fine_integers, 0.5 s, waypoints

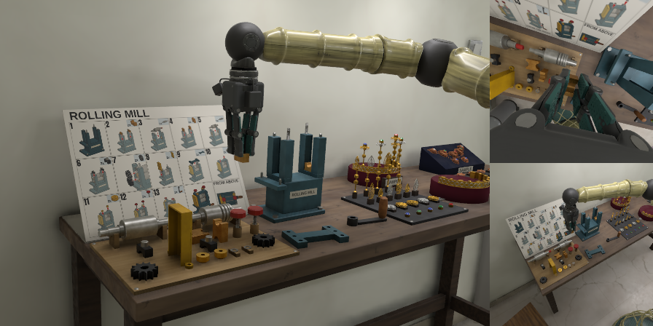R 810 -293 188, 0 0 -100, -54 -84 0, 18. Base. Camera 369 740 400, 37 -90 -22, -92 -39 4
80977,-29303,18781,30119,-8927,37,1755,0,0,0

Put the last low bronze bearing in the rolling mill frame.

78253,-39097,25605,30077,-8939,2,0,0,0,-3
